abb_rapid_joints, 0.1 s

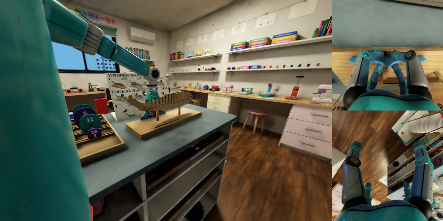R joints 123 68 -89 110 -54 91 156, 371 -196 1179, 0 0 -100, 0 100 0, 126, tips 0 -73 123, 72 0 123, 0 72 123, -72 0 123. L joints 72 85 -95 75 -72 63 48, 449 584 882, 2 -1 -100, 67 74 0, 25, tips 0 19 123, 20 0 123, 0 -19 123, -19 0 123. Torso joints 449. Base. Head 52 17. Camera 135 73 1087, 59 75 -30, 78 -62 0
T_ROB_R: MoveAbsJ [123.0,67.5,-88.7,110.4,-53.9,90.6,155.9], vmax, fine, tool0;
T_ROB_R: g_MoveTo 126.1;
T_ROB_R: Set_thumb [0.0,-72.6,123.2];
T_ROB_R: Set_index [72.4,0.0,123.3];
T_ROB_R: Set_middle [0.0,72.4,123.3];
T_ROB_R: Set_ring [-72.4,0.0,123.3];
T_ROB_L: MoveAbsJ [71.8,85.2,-95.3,75.1,-71.7,63.4,47.8], vmax, fine, tool0;
T_ROB_L: g_MoveTo 25.2;
T_ROB_L: Set_thumb [0.0,19.1,123.0];
T_ROB_L: Set_index [19.5,0.0,122.6];
T_ROB_L: Set_middle [0.0,-19.5,122.7];
T_ROB_L: Set_ring [-19.5,0.0,122.8];
Set_torso [448.7];
Set_base [0.0,0.0,0.0];
Set_head [51.6,17.3];

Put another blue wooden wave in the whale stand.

T_ROB_L: MoveAbsJ [72.0,85.5,-95.3,75.4,-71.7,63.5,47.9], vmax, fine, tool0;
T_ROB_L: g_MoveTo 24.8;
T_ROB_L: Set_thumb [0.0,18.9,122.9];
T_ROB_L: Set_index [20.2,0.0,122.6];
T_ROB_L: Set_middle [0.0,-19.3,122.7];
T_ROB_L: Set_ring [-19.2,0.0,122.8];
Set_base [0.1,0.0,0.0];
